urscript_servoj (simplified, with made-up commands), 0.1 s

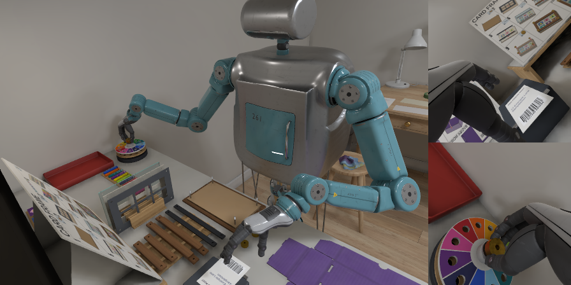R joints 8 33 44 93 1 -87 34, 319 -692 911, 0 0 -100, 21 -98 0, 22, tips 14 28 124, 24 65 126, 6 65 124. L joints 7 32 -17 125 11 -51 23, 496 198 948, 46 -12 -88, -85 23 -48, 96, tips 15 12 123, 21 -106 124, 4 -106 125. Torso joints 344. Base. Camera 849 511 1496, -60 -66 -46, -71 70 -8
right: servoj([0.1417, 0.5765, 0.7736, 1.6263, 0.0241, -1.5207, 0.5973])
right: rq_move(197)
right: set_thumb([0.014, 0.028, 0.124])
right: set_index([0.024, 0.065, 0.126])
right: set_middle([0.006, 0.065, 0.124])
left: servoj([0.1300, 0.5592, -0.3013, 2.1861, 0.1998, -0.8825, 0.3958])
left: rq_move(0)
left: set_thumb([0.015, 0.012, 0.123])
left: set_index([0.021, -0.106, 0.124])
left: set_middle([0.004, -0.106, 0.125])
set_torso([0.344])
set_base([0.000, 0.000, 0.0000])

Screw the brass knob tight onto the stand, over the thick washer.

right: servoj([0.2577, 0.5578, 0.7093, 1.5635, -0.1867, -1.6312, 0.8271])
right: rq_move(236)
right: set_thumb([0.020, 0.058, 0.113])
right: set_index([0.022, 0.048, 0.120])
right: set_middle([0.006, 0.054, 0.120])
left: servoj([0.1311, 0.5589, -0.3020, 2.1844, 0.2000, -0.8824, 0.3955])
